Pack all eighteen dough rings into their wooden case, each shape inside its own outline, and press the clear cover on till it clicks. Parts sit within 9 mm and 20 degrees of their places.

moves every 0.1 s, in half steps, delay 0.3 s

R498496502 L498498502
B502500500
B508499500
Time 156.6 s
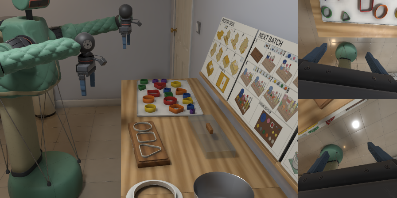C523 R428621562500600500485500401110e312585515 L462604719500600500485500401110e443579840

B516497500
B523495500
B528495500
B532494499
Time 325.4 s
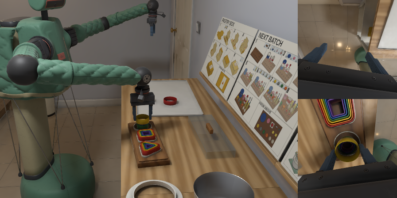C523 R489661569500600500401500483064e378581513 L506603830500600500485500401110e401590888

R498520500
R498522500
R498522500
R496520498
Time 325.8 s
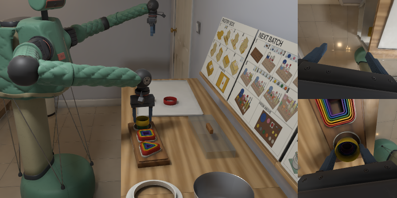C523 R489664569500600500401500483064e378581513 L507603830500600500485500401110e401590888

R498512498
R498504498500500500510
R498500500500500500508
hold
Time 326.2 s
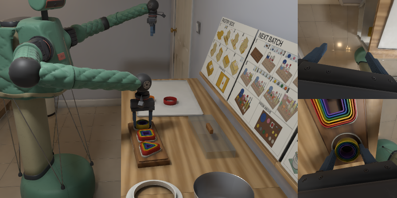C523 R489669569500600500401500483064e379583513 L507603830500600500485500401110e401590888

hold
R498494498
R498480498
R498464506
R500456536e527482512
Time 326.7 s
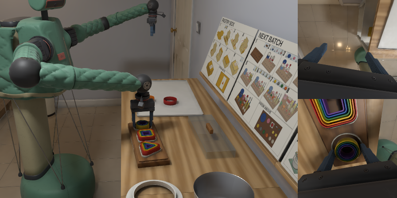C523 R489669569500600500401500483072e379583513 L506603830500600500485500401110e401590888

R503458570500500500513e545474519
R506472595e562478526
R507486607e572484531
R507496609e578486535
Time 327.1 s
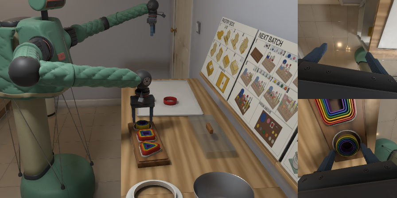C523 R489662574500600500401500483072e382580514 L506603830500600500485500401110e401590888

R507498607e580488539
R507496609e581486543
R505496607
R505496607
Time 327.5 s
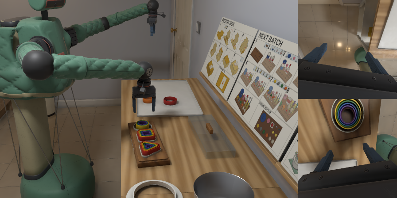C523 R491660596500600499401500483085e396576521 L507604831500600500485500401110e401590888

R505498607e583494554
R507500609e584490560
R507498609e584494564
R507498605e580496565
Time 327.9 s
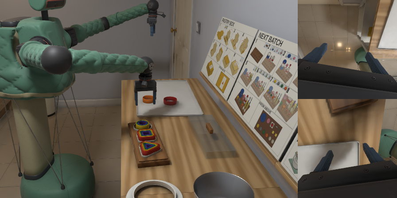C523 R493660618500600499401499483085e411574530 L507603831500600500485500401110e401589888

R507496607e580496569
R505500603e575498571
R505504603e575500577
R505518599
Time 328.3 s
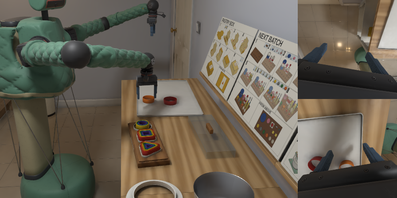C523 R494660639500600499401499483085e423572540 L507604831500600500485500401110e401589888

R504532590
R502540558
R500536526
R498522504
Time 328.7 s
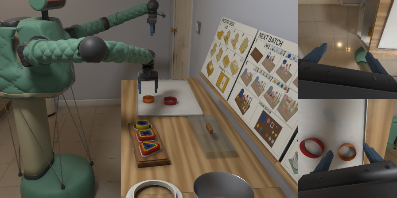C523 R496662661500600499401499483085e437571554 L507604831500600500485500401110e402590888

R496504498
R496498498
hold
hold
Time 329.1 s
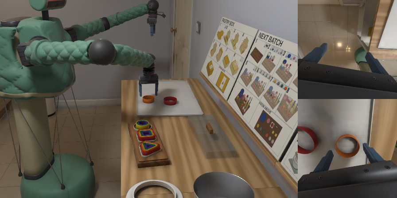C523 R497669669499600499401499483085e443575561 L507604830500600500485500401110e402590888

R498506498
R498514496
R496522496
R496524498
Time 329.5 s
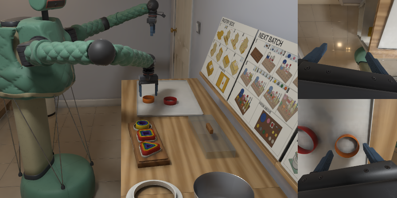C523 R497669669500600500401500483085e443575561 L506603831500600500485500401110e401590888

R498518498
R498508498
R498502498e509502513
hold
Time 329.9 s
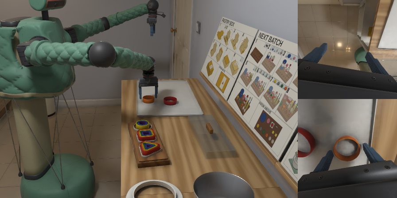C523 R497674669500600500401500483085e444579561 L507603830500600500485500401110e402590888

hold
R498496500500500500478
hold
hold
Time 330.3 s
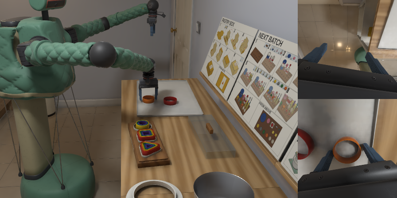C523 R497675668500600499401500483085e444578561 L507603831500600500485500401110e401589888

R498498498
R498494498
R498480498
R498458496
